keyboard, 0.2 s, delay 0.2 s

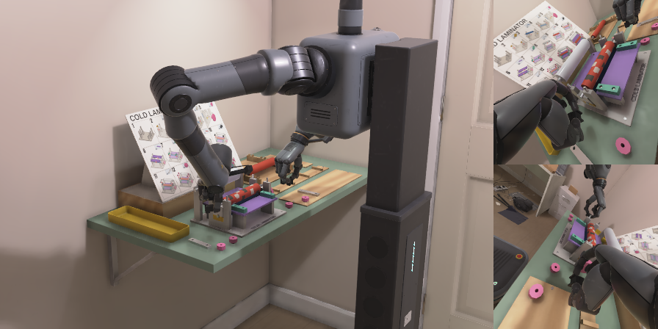R 142 734 2070, -4 100 -4, -73 -6 -68, 5, tips 16 31 107, 25 60 109, 6 44 64, -13 42 57. L -96 712 1777, -1 100 5, 32 5 -95, 5, tips 17 -31 107, 25 -60 109, 6 -45 64, -13 -42 57. Base. Camera 799, 0 31 95, 100 0 0

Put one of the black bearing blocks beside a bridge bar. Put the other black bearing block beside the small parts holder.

R> d3 f10 w2 x5 L> f19 s1 q1 x5
